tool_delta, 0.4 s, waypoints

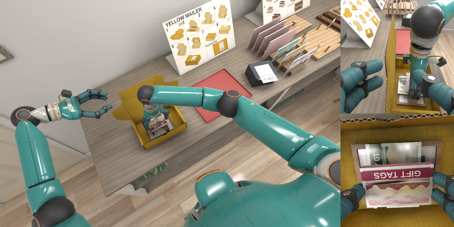R -143 741 351, -1 100 -1, -89 -1 -46, 80, tips 0 -48 146, 12 49 147, -12 49 147. L -300 510 335, 78 42 46, 50 2 -87, 36, tips 0 27 146, 12 -26 147, -12 -26 147. Base. Camera 1609, -9 88 47, 99 11 0

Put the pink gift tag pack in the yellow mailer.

R499500523499500500485t500510500i500492500m500491500 L501499499500500500501t500500500i500500500m500500500 B499500500
